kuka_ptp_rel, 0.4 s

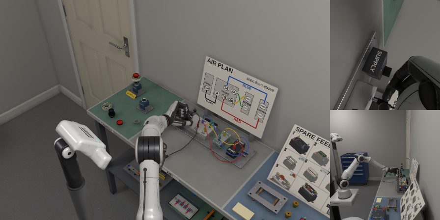R joints -42 38 90 -122 47 39, 769 373 74, 75 -55 -36, 59 81 -1, 0, tips 25 51 154, 26 78 157, 9 65 89, -14 62 79, -31 59 72. Torso joints 430. Base. Camera -298 -419 1307, 55 51 -66, 67 -74 -1

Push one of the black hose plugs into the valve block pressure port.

PTP_REL {A1 -0.05, A2 0.46, A3 0.05, A4 -0.60, A5 0.25, A6 0.66}
GRIP(0.4)
